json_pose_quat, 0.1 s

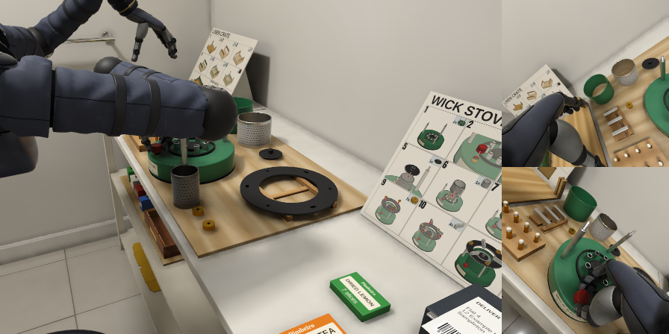R 401 84 85, -4 3 -100, 99 14 -3, 20, tips 14 29 124, 24 63 125, 6 64 125, -10 43 56, -22 42 51. L 496 312 263, 0 0 -100, -100 0 0, 96, tips 15 12 123, 21 -106 124, 4 -106 125, -13 -107 122, -28 -104 102. Base. Camera 103 -832 479, 49 76 -43, 85 -53 2
{"right": {"position": [0.401, 0.084, 0.085], "rotation": [0.024, -0.657, -0.753, 0.001], "gripper": 0.020, "thumb": [0.014, 0.029, 0.124], "index": [0.024, 0.063, 0.125], "middle": [0.006, 0.064, 0.125], "ring": [-0.010, 0.043, 0.056], "little": [-0.022, 0.042, 0.051]}, "left": {"position": [0.496, 0.312, 0.263], "rotation": [0.000, 0.707, -0.707, -0.001], "gripper": 0.096, "thumb": [0.015, 0.012, 0.123], "index": [0.021, -0.106, 0.124], "middle": [0.004, -0.106, 0.125], "ring": [-0.013, -0.107, 0.122], "little": [-0.028, -0.104, 0.102]}, "base": [0.000, 0.000, 0.000]}

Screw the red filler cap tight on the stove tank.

{"right": {"position": [0.402, 0.084, 0.085], "rotation": [0.017, -0.818, -0.575, 0.002], "gripper": 0.005, "thumb": [0.016, 0.042, 0.121], "index": [0.023, 0.056, 0.123], "middle": [0.006, 0.058, 0.123]}, "left": {"position": [0.496, 0.312, 0.264], "rotation": [0.000, 0.707, -0.707, 0.000]}}
